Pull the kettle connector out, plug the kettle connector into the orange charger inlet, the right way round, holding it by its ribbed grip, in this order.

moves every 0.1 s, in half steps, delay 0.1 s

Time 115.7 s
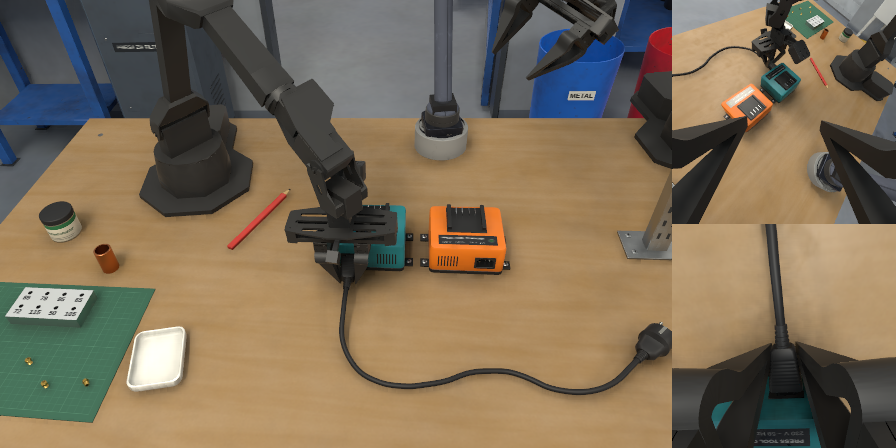C542 R494651384506600505402505519021 L556592426436574478447478582066

hold
R504488461487490493500
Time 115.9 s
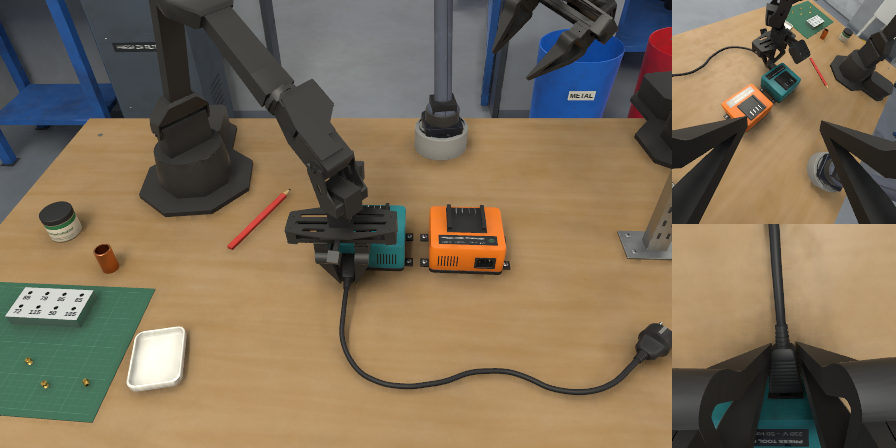C542 R494651384506600504402505517021 L556592426436574478447478582066

R508486457487486491500
R491490455490502497500
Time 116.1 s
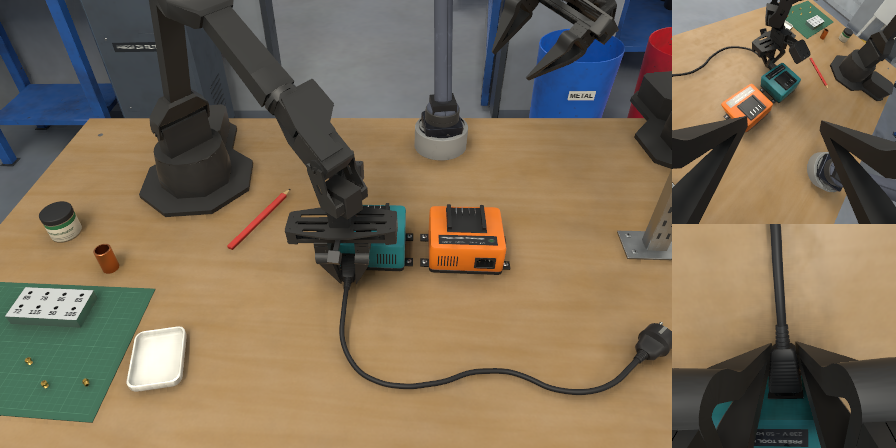C542 R494651384506600504401505516021 L556592426436574478447478582066

R473492452492522503500
R485488453490512499500
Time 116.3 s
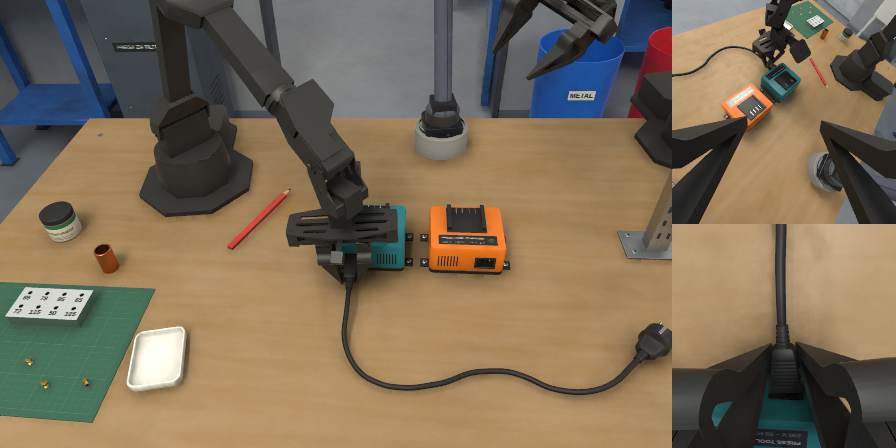C542 R495651384507600504401506511021 L556592426436574478447478582066

R501486454487494493500
R487488453490500497500
